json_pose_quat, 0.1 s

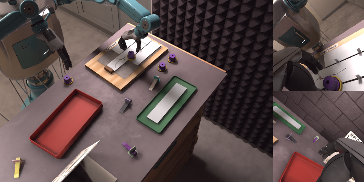R 509 -27 250, 0 0 -100, 100 0 0, 96, tips 15 -12 123, 21 106 124, 4 106 125. L 546 318 92, 0 -1 -100, 90 44 0, 49, tips 15 -15 124, 24 -79 126, 7 -79 125. Base. Camera 1371 -375 1130, -47 40 -79, 69 73 -3
{"right": {"position": [0.509, -0.027, 0.250], "rotation": [0.000, -0.707, -0.707, 0.000], "gripper": 0.096, "thumb": [0.015, -0.012, 0.123], "index": [0.021, 0.106, 0.124], "middle": [0.004, 0.106, 0.125]}, "left": {"position": [0.546, 0.318, 0.092], "rotation": [0.002, 0.531, 0.847, -0.003], "gripper": 0.049, "thumb": [0.015, -0.015, 0.124], "index": [0.024, -0.079, 0.126], "middle": [0.007, -0.079, 0.125]}, "base": [0.000, 0.000, 0.000]}

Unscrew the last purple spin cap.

{"left": {"position": [0.544, 0.317, 0.092], "rotation": [0.000, 0.565, 0.825, -0.002], "thumb": [0.015, -0.014, 0.124]}}
